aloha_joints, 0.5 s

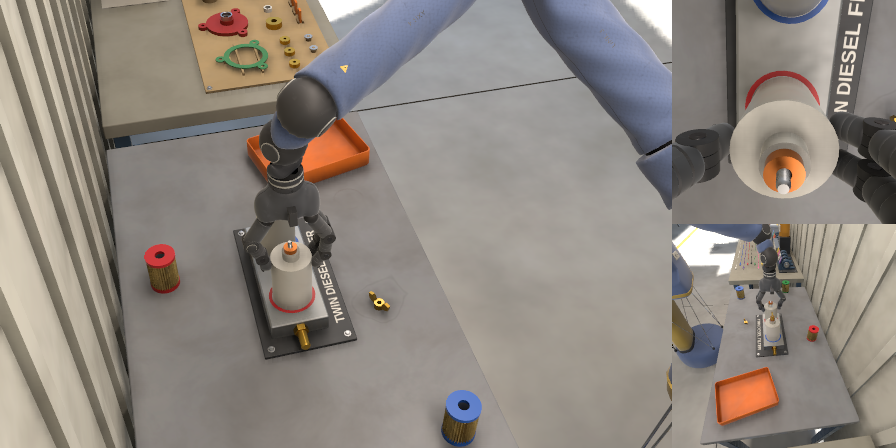R joints -21 128 7 103 -64 30 -49, 648 -646 119, -1 0 -100, -98 21 1, 65, tips 0 -45 177, 15 41 178, -15 44 178. Torso joints 534. Base. Camera 1035 263 1164, -33 -63 -70, -89 46 1
[-0.375, 2.226, 0.123, 1.792, -1.112, 0.517, -0.847, 0.43, 0.000, -0.045, 0.177, 0.015, 0.041, 0.178, -0.015, 0.044, 0.178, 0.534, 0.000, 0.000, 0.000]

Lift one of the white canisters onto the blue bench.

[-0.288, 2.296, 0.133, 1.738, -1.207, 0.638, -0.912, 0.33, 0.000, -0.023, 0.172, 0.015, 0.027, 0.176, -0.015, 0.027, 0.175, 0.535, 0.000, 0.000, 0.000]
